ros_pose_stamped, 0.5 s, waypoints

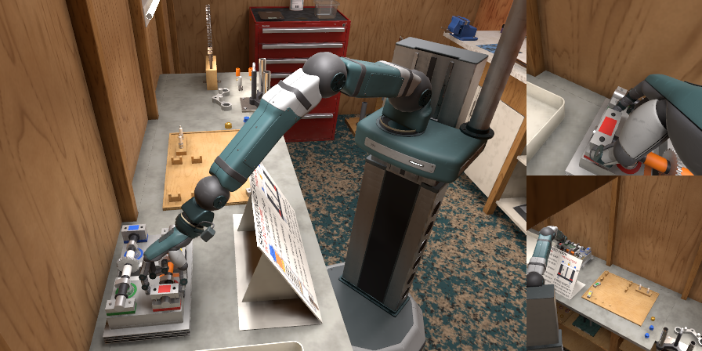R 808 -138 138, 27 30 -91, 75 -66 0, 37, tips 15 11 124, 15 81 126, 6 45 62. Base. Camera 1075 394 846, -60 -55 -58, -69 73 2
pose: {position: {x: 0.8079, y: -0.1380, z: 0.1383}, orientation: {x: -0.891, y: -0.405, z: -0.189, w: 0.085}}
gripper: {position: 0.0373}
thumb: {thumb_x: 0.0154, thumb_y: 0.0109, thumb_z: 0.1243}
index: {index_x: 0.0148, index_y: 0.0814, index_z: 0.1255}
middle: {middle_x: 0.0065, middle_y: 0.0450, middle_z: 0.0624}
base: {forward: 0.0000, left: 0.0000, turn_left: 0.000}

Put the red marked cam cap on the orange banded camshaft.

pose: {position: {x: 0.8096, y: -0.1351, z: 0.1228}, orientation: {x: -0.890, y: -0.405, z: -0.192, w: 0.085}}
gripper: {position: 0.0221}
thumb: {thumb_x: 0.0154, thumb_y: 0.0169, thumb_z: 0.1243}
index: {index_x: 0.0158, index_y: 0.0754, index_z: 0.1255}
middle: {middle_x: 0.0065, middle_y: 0.0450, middle_z: 0.0623}
base: {forward: 0.0001, left: 0.0000, turn_left: 0.000}
